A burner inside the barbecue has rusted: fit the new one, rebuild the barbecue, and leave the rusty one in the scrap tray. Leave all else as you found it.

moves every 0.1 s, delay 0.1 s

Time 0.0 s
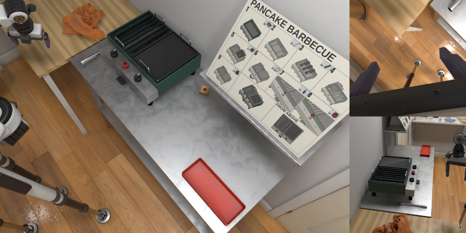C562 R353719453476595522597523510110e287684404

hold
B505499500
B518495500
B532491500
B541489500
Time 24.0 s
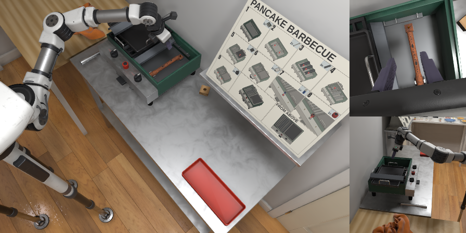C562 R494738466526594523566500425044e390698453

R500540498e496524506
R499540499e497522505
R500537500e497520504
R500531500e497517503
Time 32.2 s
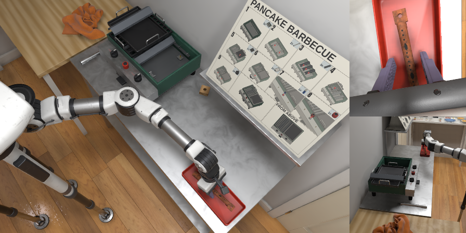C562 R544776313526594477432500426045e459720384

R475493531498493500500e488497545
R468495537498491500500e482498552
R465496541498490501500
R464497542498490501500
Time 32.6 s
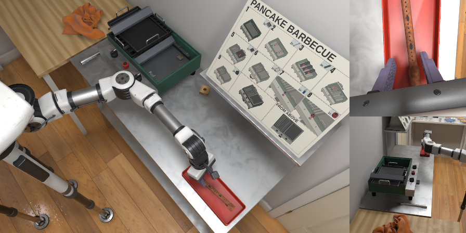C562 R532771327529593478442499419045e451717409

R465496541498490501500
R464496541498491501500
R463495540498491500500
R462495540498490500500
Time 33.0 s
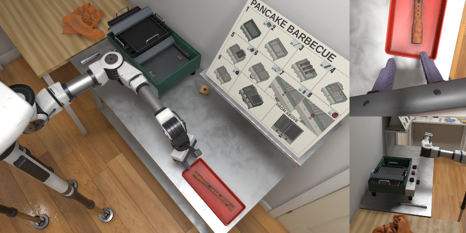C562 R516769345532592479454496411045e437715429

R461496539498490501500
R461496539498491501500
R462495539499491500500
R462494539499491500500e453502529
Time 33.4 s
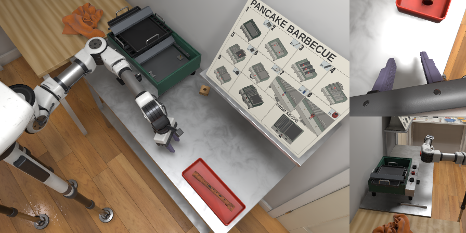C562 R499767362536592482467494406045e418713444

R461495539498491500500e448502527
R461496538498491500500e445501524
R461495538499491500500
R462495538499491500500
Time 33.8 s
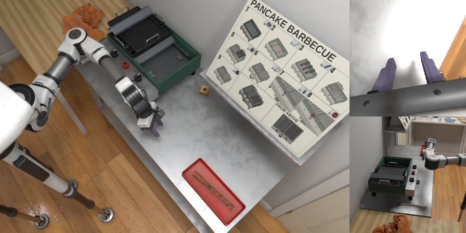C562 R482765379539591485481492402045e394714455

R461495538498491500500
R461495538498491499500
R462495539499491499500
R462496539499491499500
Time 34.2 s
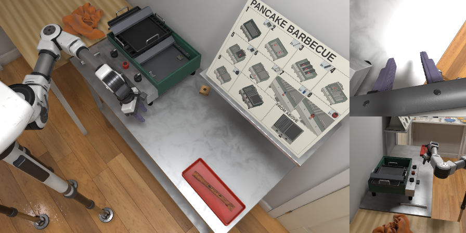C562 R467763394542590488492490401045e373715458

R463496539498491500500
R463496540498491500500
R463496540499491499500
R463496540499491499500e440511476
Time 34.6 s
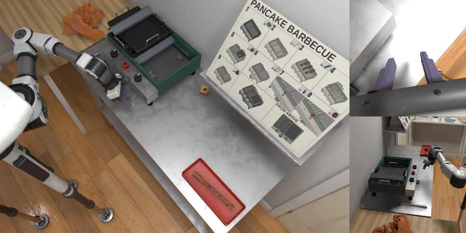C562 R449761414545589492507488401045e336718452

R463497541499491499500e445512472
R464497542499491499500e451511469
R466497543499490499500e458509470
R466499543499490499500e463509470
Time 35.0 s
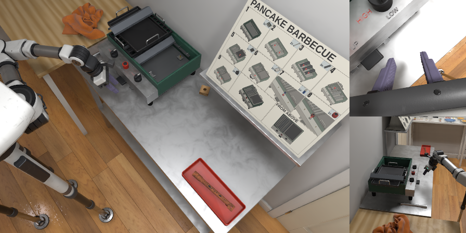C562 R433759432547588497521486403045e314723439

R466500543499490499500e468510471
R467498544500490499500e474507474
R467499545500490499500e479507477
R469499546499490499500e485506482
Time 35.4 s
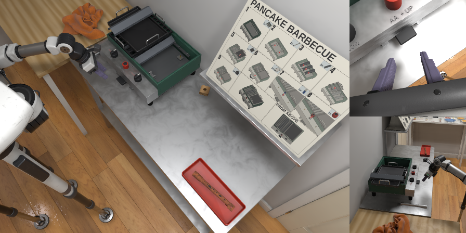C562 R418759451549587503535484408045e302727427

R470500547499490499500e489505486
R472501548500489499500
R473501549500489499500
R474501549500489498500
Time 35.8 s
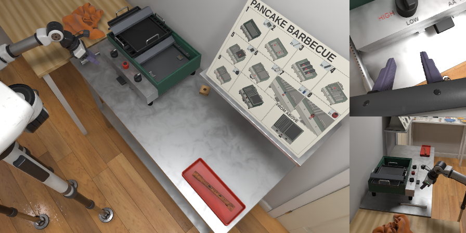C562 R405759471550586510548482414045e299729423

R474501548500489498500
R477501542500490499500
R482501533500493499500
R489501522500495500500
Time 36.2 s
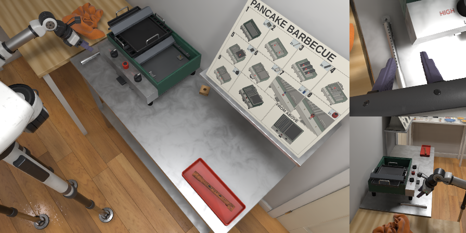C562 R396759489551585516559480422045e299730423

R495501510
R499500502
hold
hold
R501507498501501504500
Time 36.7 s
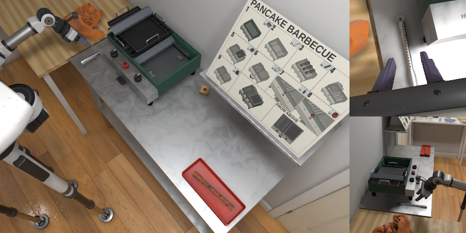C562 R393759495550585518562479424045e299729423

R501516495502501509500
R501522493502501513500
R501524493503501514500
R502525496503501512500
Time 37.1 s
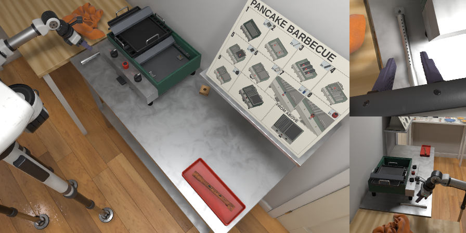C562 R393767493537591520563491423045e301725426

R504524499502501509500
R506524503501501506500
R507523505
R505520503
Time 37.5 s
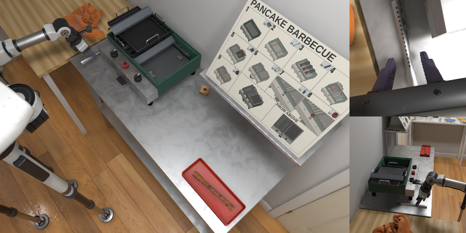C562 R395777493527594522563500422045e305726430

R502515501
R501508500
hold
hold
